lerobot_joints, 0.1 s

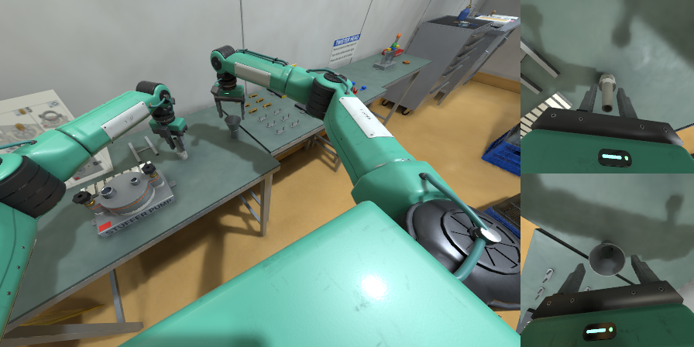R joints 90 27 -85 57 87 -94 66, 771 -250 110, 0 0 -100, 59 80 0, 88. L joints 87 4 -89 51 -93 89 11, 742 -1 60, 0 0 -100, -59 -80 0, 38. Torso joints 578. Base. Camera 125 -38 524, 56 -30 -77, -48 -88 0
{"right_j1.pos": 89.9, "right_j2.pos": 27.2, "right_j3.pos": -85.2, "right_j4.pos": 57.1, "right_j5.pos": 87.1, "right_j6.pos": -93.8, "right_j7.pos": 66.3, "right_grip.pos": 80, "left_j1.pos": 87.4, "left_j2.pos": 3.9, "left_j3.pos": -88.9, "left_j4.pos": 51.0, "left_j5.pos": -92.8, "left_j6.pos": 88.9, "left_j7.pos": 10.7, "left_grip.pos": 35, "t1.pos": 577.6, "forward.pos": 0.0, "left.pos": 0.0, "turn_left.pos": 0.0}

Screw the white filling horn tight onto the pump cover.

{"right_j1.pos": 89.9, "right_j2.pos": 27.2, "right_j3.pos": -85.2, "right_j4.pos": 57.1, "right_j5.pos": 87.1, "right_j6.pos": -93.8, "right_j7.pos": 66.3, "right_grip.pos": 80, "left_j1.pos": 86.7, "left_j2.pos": 4.0, "left_j3.pos": -89.2, "left_j4.pos": 51.2, "left_j5.pos": -93.1, "left_j6.pos": 88.2, "left_j7.pos": 10.9, "left_grip.pos": 35, "t1.pos": 577.7, "forward.pos": -0.1, "left.pos": 0.0, "turn_left.pos": 0.0}
